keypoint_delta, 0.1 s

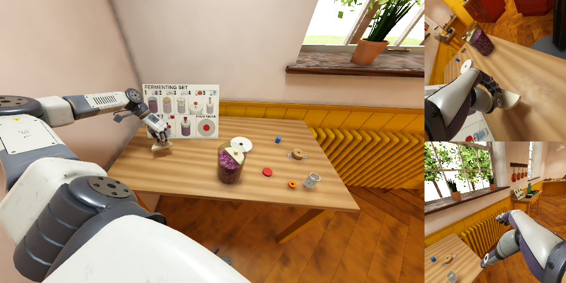R 528 195 38, -2 62 79, 92 -30 25, 96, tips 15 -12 123, 21 106 124, 4 106 125, -13 107 122, -28 104 102. L -250 482 498, 0 100 0, -93 0 36, 8, tips 15 -33 124, 24 -57 126, 6 -54 125, -10 -42 57, -22 -42 51. Base. Head 36 44. Camera 577, 0 70 72, 100 0 0

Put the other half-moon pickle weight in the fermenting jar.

R500500500 L530477508506500495494500507t501490497i499507498m500503499r499500500l500501501 B500500500 E499500
